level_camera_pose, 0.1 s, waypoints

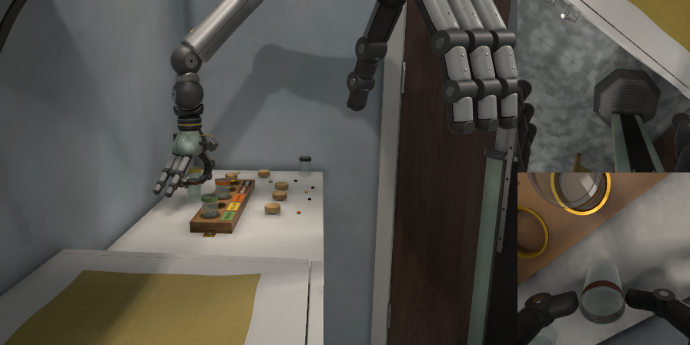R -172 319 1129, 1 100 1, -63 1 -78, 39, tips 0 -31 129, 23 100 131, 0 26 129, -23 99 133. L 128 39 391, 0 100 0, -41 0 91, 126, tips 0 76 145, 23 -74 147, 0 -74 147, -23 -74 147. Base. Camera 360, 0 25 97, 100 2 0
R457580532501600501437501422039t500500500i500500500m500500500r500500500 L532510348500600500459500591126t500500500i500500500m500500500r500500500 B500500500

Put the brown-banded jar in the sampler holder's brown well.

R457580532500600501437501422033t500503501i500502497m500499502r500504496 B499500500
